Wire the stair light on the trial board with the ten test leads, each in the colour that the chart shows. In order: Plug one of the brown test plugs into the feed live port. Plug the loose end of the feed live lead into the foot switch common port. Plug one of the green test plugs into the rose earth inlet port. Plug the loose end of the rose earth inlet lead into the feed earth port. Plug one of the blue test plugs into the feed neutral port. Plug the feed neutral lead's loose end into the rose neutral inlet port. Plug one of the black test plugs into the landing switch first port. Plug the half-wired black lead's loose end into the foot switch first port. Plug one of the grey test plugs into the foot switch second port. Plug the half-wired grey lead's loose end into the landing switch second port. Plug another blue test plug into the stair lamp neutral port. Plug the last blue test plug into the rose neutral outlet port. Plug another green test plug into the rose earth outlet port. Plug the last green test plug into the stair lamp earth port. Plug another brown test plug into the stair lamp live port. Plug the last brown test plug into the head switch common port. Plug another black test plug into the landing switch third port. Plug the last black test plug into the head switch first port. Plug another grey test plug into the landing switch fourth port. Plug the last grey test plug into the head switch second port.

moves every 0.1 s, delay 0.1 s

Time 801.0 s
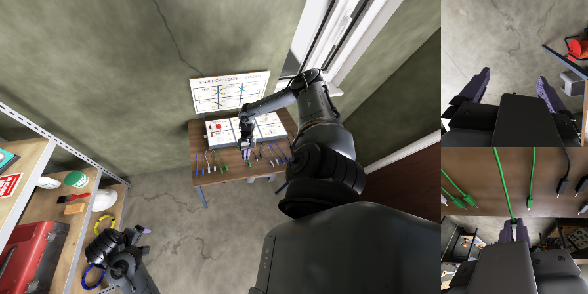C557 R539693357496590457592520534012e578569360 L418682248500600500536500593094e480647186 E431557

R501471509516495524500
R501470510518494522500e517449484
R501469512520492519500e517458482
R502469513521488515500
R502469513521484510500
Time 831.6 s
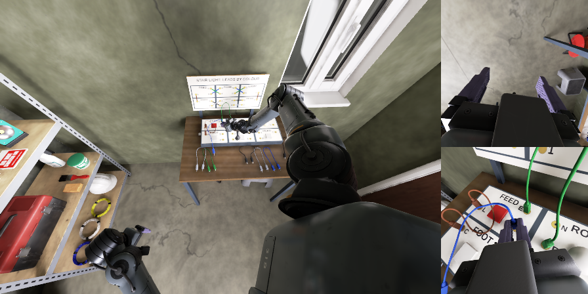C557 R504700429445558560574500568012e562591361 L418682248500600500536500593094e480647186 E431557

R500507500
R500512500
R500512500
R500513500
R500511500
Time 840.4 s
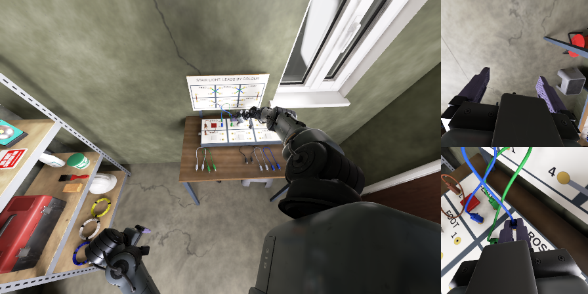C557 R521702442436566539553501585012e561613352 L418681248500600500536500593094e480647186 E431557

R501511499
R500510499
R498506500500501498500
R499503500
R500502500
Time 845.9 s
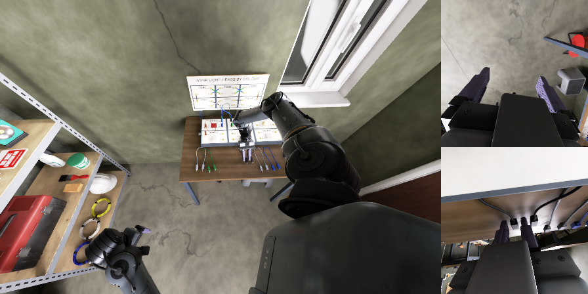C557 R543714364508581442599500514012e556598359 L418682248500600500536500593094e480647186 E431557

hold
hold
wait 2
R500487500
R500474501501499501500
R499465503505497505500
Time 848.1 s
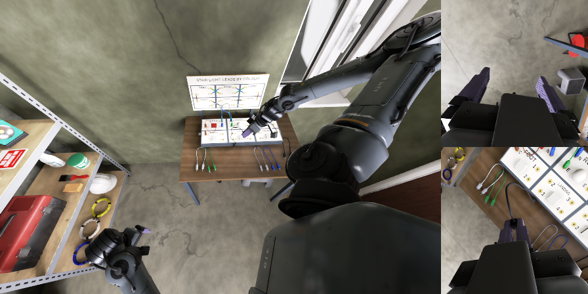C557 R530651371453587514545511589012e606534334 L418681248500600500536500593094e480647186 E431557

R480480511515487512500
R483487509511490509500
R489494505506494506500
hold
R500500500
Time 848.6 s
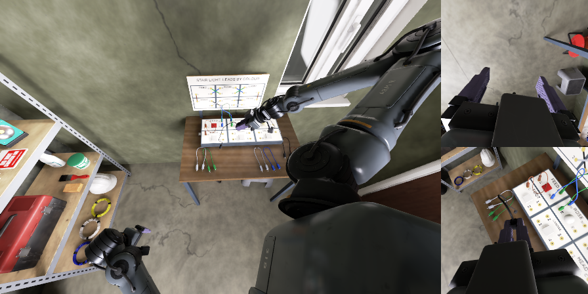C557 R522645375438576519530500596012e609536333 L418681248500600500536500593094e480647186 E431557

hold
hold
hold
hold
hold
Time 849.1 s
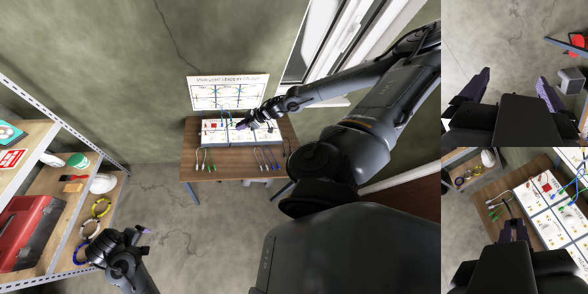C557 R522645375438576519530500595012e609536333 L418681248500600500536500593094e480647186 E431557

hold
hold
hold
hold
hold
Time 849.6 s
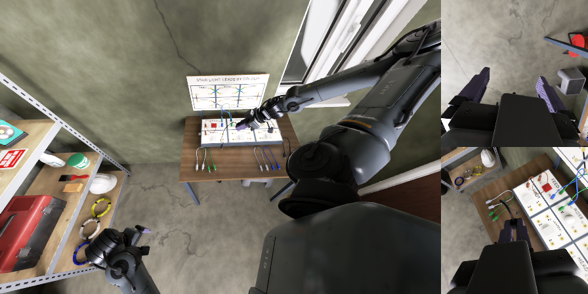C557 R522645375438576519530500595012e609536333 L418681248500600500536500593094e480647186 E431557

hold
hold
hold
hold
hold
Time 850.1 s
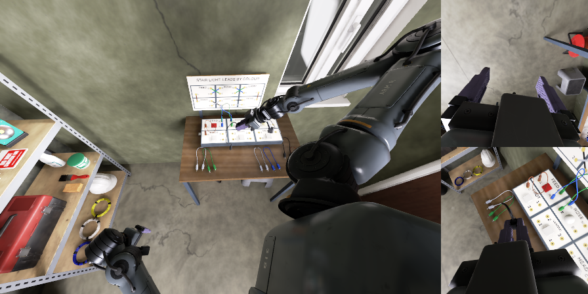C557 R522645375438576519530500595012e609536333 L418681248500600500536500593094e480647186 E431557

hold
hold
R500513504501500501500
R500527507501500502500
R499535509500501502500
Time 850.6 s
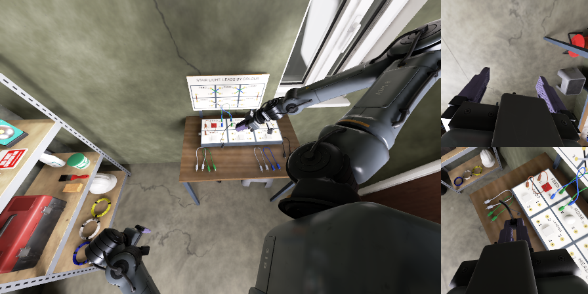C557 R522651376437575520530500596012e608540336 L418681248500600500536500593094e480647186 E431557

R499538511500503499500
R497539514499506496500
R495539518500508495500
R492542524503509501500
R489544529507508509500
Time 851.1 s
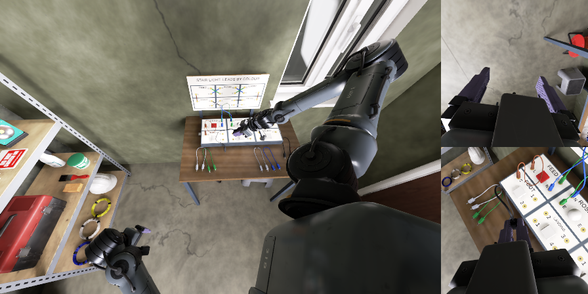C557 R520673386441576527540499592012e598556349 L418681248500600500536500593094e480647186 E431557

R490542531508507515500
R494537530507507517500
R507529522505510512500
R518523513502514505500
R518520507501512501500
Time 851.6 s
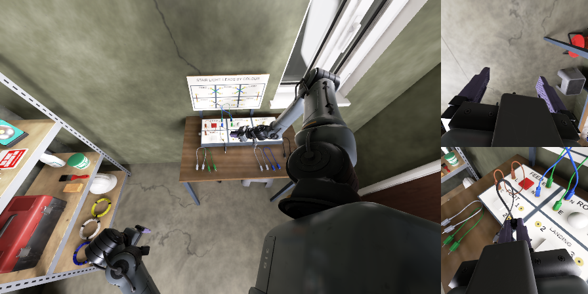C557 R521691399433559545556500583012e580577359 L418681248500600500536500593094e480647186 E431557

R510517503501506500500
R503510501
R501504500500501500500
R501500500
hold
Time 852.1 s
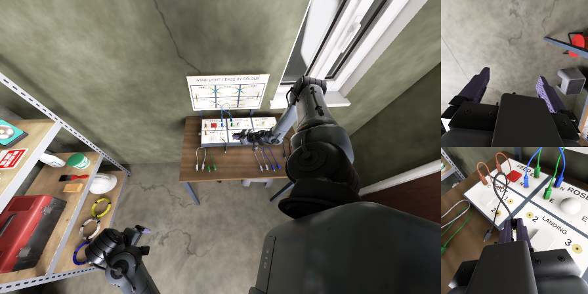C557 R523696399436558550561499579012e576582360 L418681248500600500536500593094e480647186 E431557

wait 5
R500503501
R499507501500499501500
R499509500
R500509499e497509499
R500505500e500504499
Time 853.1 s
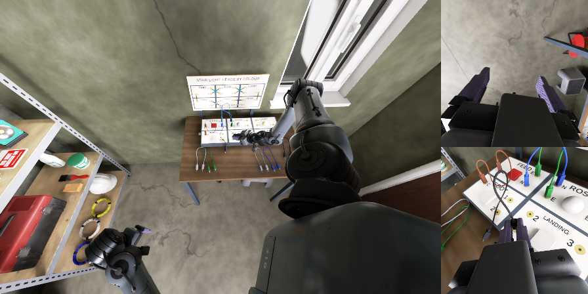C557 R523699400435558549560500580012e574585360 L418681248500600500536500593094e480647186 E431557

Re502501499
hold
hold
R500505500
R500510500
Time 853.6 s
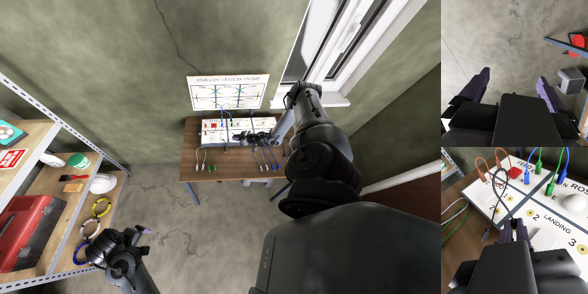C557 R523700400435558549560500580012e574586359 L418681248500600500536500593094e480647186 E431557

R500512500
R500512500
R501511500
R501510500499501498500
R501506500
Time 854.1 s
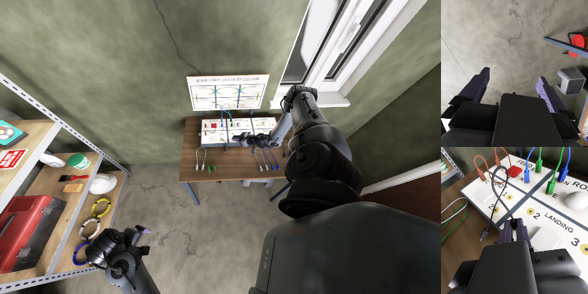C557 R523702400433556549560501580012e573589359 L418682249500600500536500593094e480647186 E431557

R501503500
R501502500
hold
hold
R501502500499500499510
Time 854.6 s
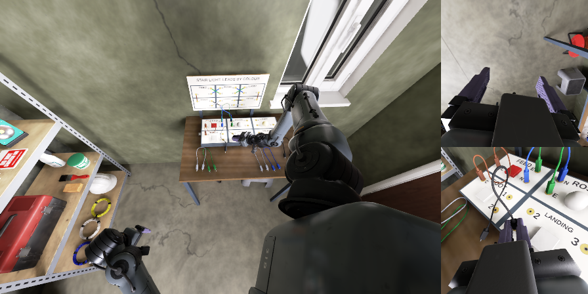C557 R523702400434557549560501580012e574588359 L418681248500600500536500593094e480647186 E431557

R501502500499500499509
hold
hold
hold
hold
R504495497
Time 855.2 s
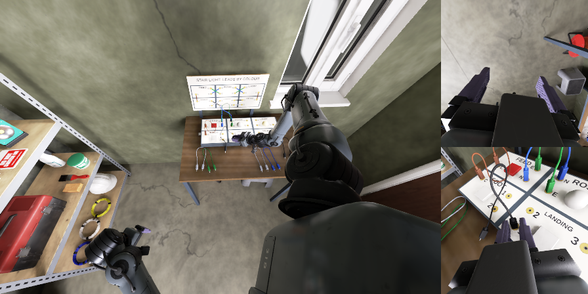C557 R523702400435558549561501580021e574588359 L418681248500600500536500593094e480647186 E431557

R512486491
R514481488496504497507
R508480487489510494500
R497481488483514493500
R489486490480516492500
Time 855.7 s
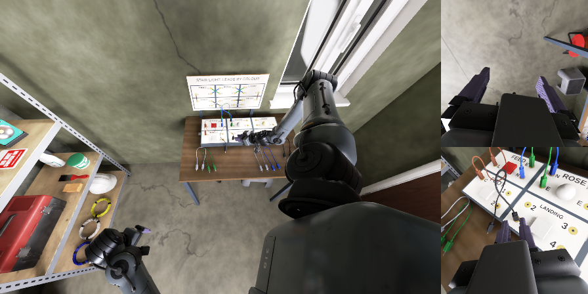C557 R526693393448572546573509568028e583572358 L418681248500600500536500593094e480647186 E431557

R486491492479517491500
R486495494479517490500
R486498495479517489500
R486501495479518489500
R486504495479519490500
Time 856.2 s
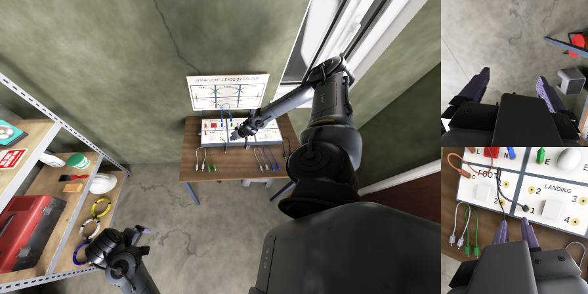C557 R519691390474592528591514539028e584568358 L418681248500600500536500593094e480647186 E431557

R486507494479519490500
R485510494479518490500
R485512494479518490500
R487512494480517490500
R489510495483514492500
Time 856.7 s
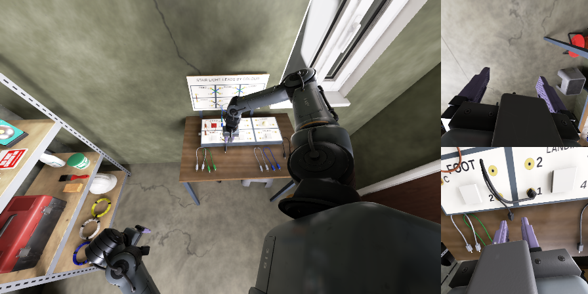C557 R511696386497600492600503499028e566580363 L418681248500600500536500593094e480647186 E431557

R492507496488510494500e470514502
Re483504502
R499501500
hold
hold
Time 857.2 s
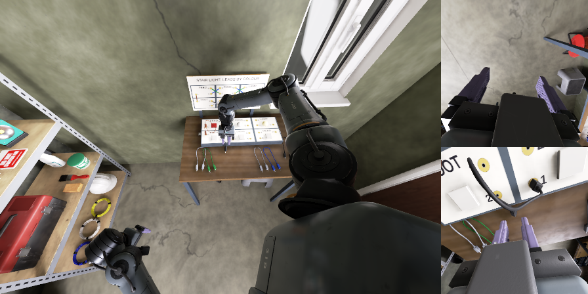C557 R510698386500599485600499493028e558583363 L418681248500600500536500593094e480647186 E431557

hold
R497503501498507493500
R494507500496514486500
R491513498495515484500
R495518496496512486500
R500520495498507491500
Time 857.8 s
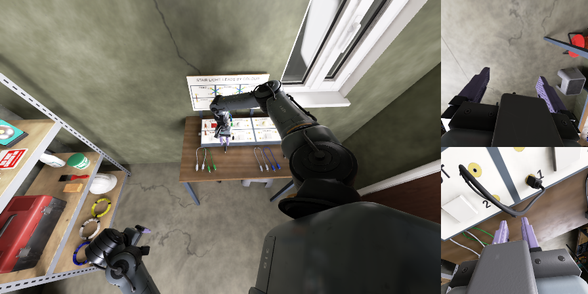C557 R507702385515596477595479476028e538593360 L418681248500600500536500593094e480647186 E431557

R504519495
R505516496
R503512498500500500472
R500506499
R500502499
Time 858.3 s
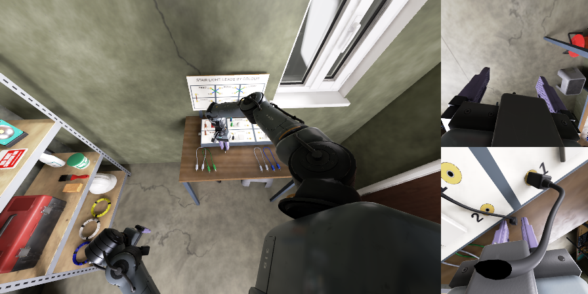C557 R509710383520595475592474472028e534598357 L418681248500600500536500593094e480647186 E431557

hold
hold
hold
hold
hold
R500487501501500501500
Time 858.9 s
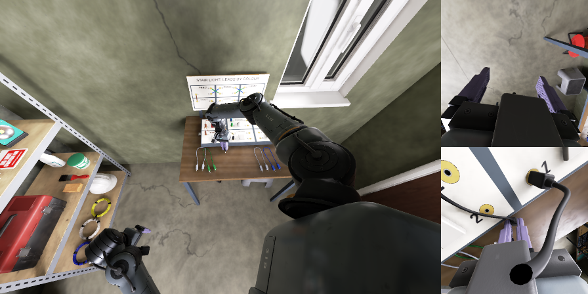C557 R509711383520595475592474472012e534598358 L418681248500600500536500593094e480647186 E431557

R500475502503499501500
R500468506508496502500
R498467508513492504500e540476510
R497468511517489506500e546483505
R497472514521488507500e545488501
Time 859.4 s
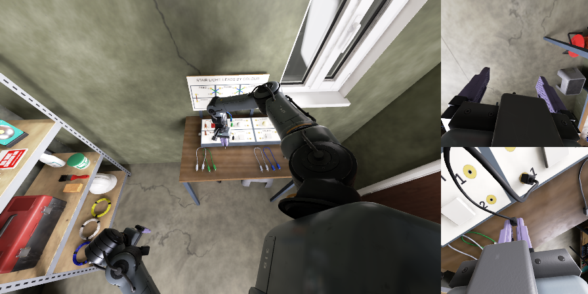C557 R508694387515599496596485479012e553587363 L418681248500600500536500593094e480647186 E431557

R497476516524488506500e539492498
R496481517526489504500e528492498
R495488518527490503500
R494495519527491503500
R495504521526491502500
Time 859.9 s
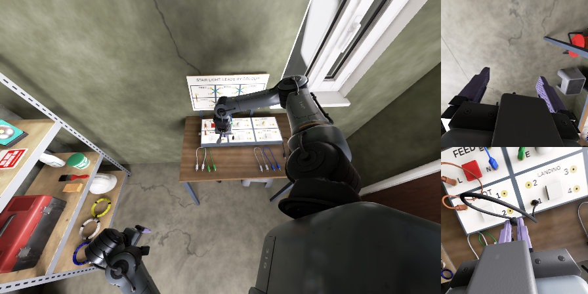C557 R506686395504591540600498494012e567583362 L418681248500600500536500593094e480647186 E431557

R496510524524491501500
R497515527516494501500
R499519527508497501500
R499520520
R499519510
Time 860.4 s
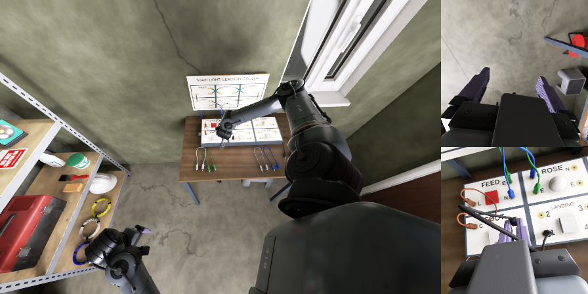C557 R505693408497575566600500504012e566588361 L418681248500600500536500593094e480647186 E431557

R500512503
hold
hold
hold
R500505500
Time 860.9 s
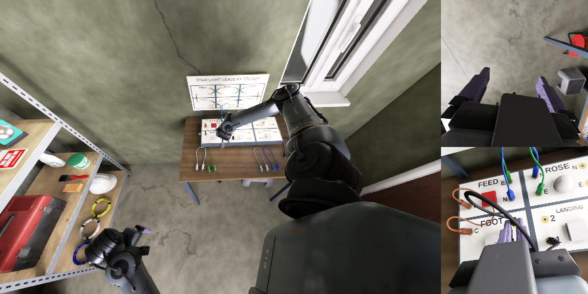C557 R505697410497575566600500505012e565590361 L418681248500600500536500593094e480647186 E431557

R500509500
R500510499
R500509499
hold
R500503500500499500500
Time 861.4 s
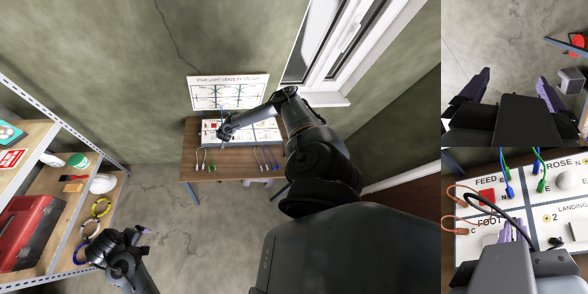C557 R504700410497575566600500504012e563593360 L418681248500600500536500593094e480647186 E431557

hold
R500502500
R500502500
R500506500
R500511500
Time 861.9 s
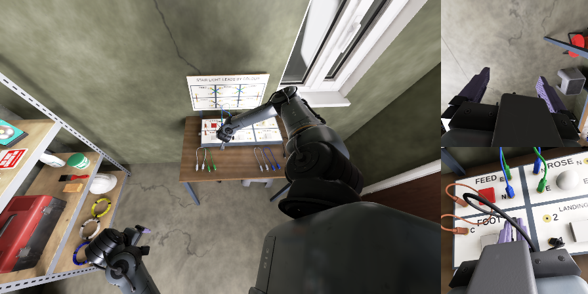C557 R504701410496575566600500505012e563593360 L418681248500600500536500593094e480647186 E431557

R500513500
R500515500
hold
hold
R500507499
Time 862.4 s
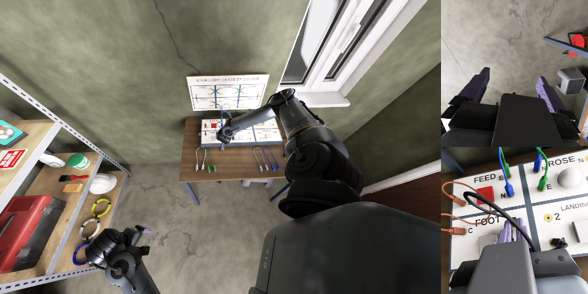C557 R504703410497574568600500505012e563595360 L418682249500600500536500593094e480647186 E431557

R500503499
hold
R500502500
hold
hold
R500502499499500500510
R500502499499500500509
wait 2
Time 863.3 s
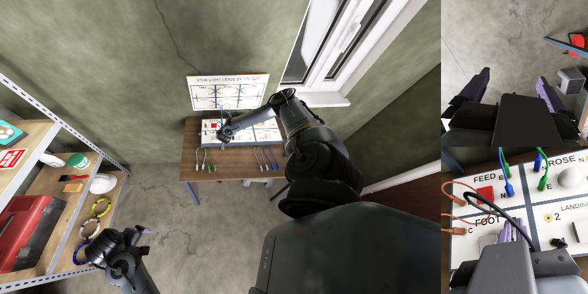C557 R504703410497574567600500505012e563594360 L418681248500600500536500593094e480647186 E431557

hold
hold
R500494496
R500484489
R501478481498500499507
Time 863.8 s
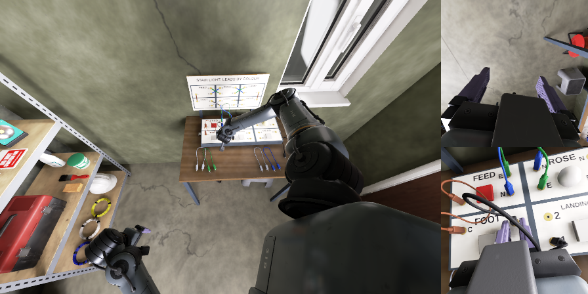C557 R504700408496575566600500505021e564592360 L418681248500600500536500593094e480647186 E431557

R502477474493501497500
R500479471486502495500
R498484471479502492500
R497489474475503491500
R497492477473504491500
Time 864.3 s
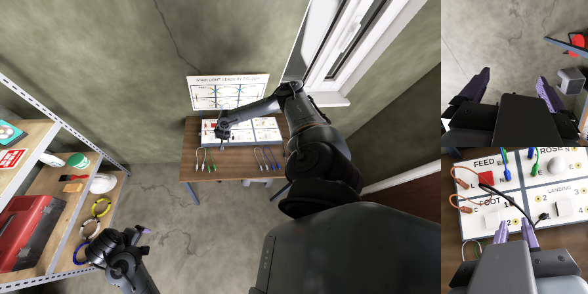C557 R504690394505588546600492504028e563588362 L418681248500600500536500593094e480647186 E431557

R495493479472504490500
R493494479471504490500e465512499
R490495478474505492500e461503500
R489496481479505494500e461492501
R490497484483504495500e461487501
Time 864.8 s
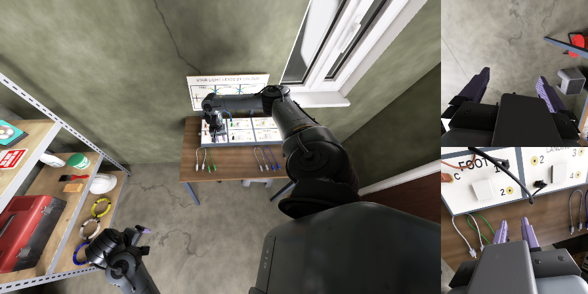C557 R501687382522598498598478504028e546590362 L418681248500600500536500593094e480647186 E431557

R487496483485504497500e465486499
R475497475487506503500e476490499
R464502467488508509500e491498498
R459509464488509515500e504506499
R460516468486508518500e506512498
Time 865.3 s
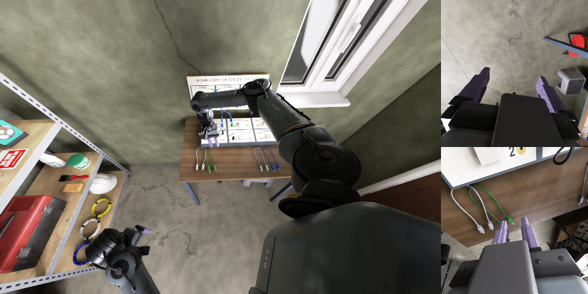C557 R487687369514595470599485498028e536587361 L418681248500600500536500593094e480647186 E431557

R469523478484506513500e487520492
R479529487482504507500e461526484
R485529492484503503500e449526475
R492526496488502501500e446528468
R495515500494501501500e462521473
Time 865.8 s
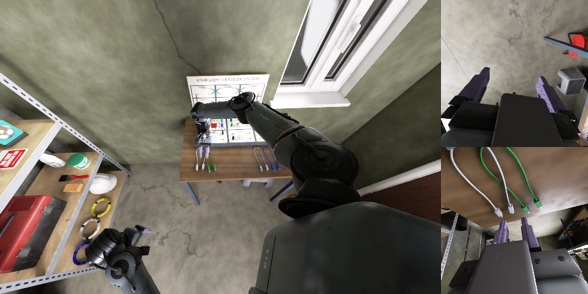C557 R474700359495582443600499491028e516600350 L418681248500600500536500593094e480647186 E431557

R497504502e485509488
Re498502498
R501501502500500500500
hold
hold
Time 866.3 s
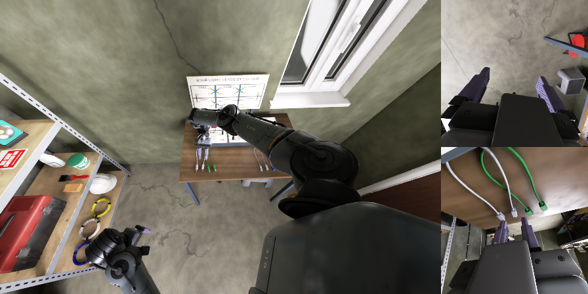C557 R473703360495580441600500490028e511603347 L418682248500600500536500593094e480647186 E431557

R499509493
R498519486
R498521483500499500500
R498518486
R498514491
